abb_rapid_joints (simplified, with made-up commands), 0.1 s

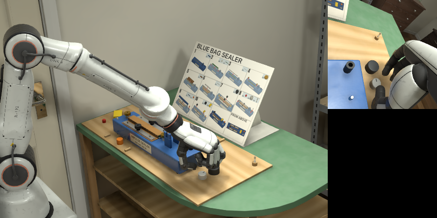R joints 20 7 122 -43 20 46, 582 -213 42, 1 -1 -100, 79 -61 2, 15, tips 24 41 154, 25 93 157, 9 62 105, -14 57 94, -30 56 85. Torso joints 457. Base. Camera -321 -1293 960, 52 73 -44, 80 -60 -5
MoveAbsJ [20.1,7.4,122.3,-43.2,19.9,45.9], v10, fine, tool0;
g_MoveTo 15.2;
Set_thumb [24.4,40.8,154.1];
Set_index [24.7,93.0,156.6];
Set_middle [8.9,61.6,105.2];
Set_ring [-13.9,56.8,94.0];
Set_little [-30.0,55.5,84.6];
Set_torso [457.2];
Set_base [0.0,0.0,0.0];

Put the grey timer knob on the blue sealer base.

MoveAbsJ [20.0,8.1,122.5,-45.2,19.2,48.4], v80, fine, tool0;
g_MoveTo 18.7;
Set_thumb [23.4,36.9,155.1];
Set_index [23.7,96.0,156.6];
Set_middle [8.9,61.7,105.4];
Set_ring [-13.9,56.7,94.0];
Set_little [-30.4,55.5,84.7];
Set_base [-0.1,-0.2,0.0];
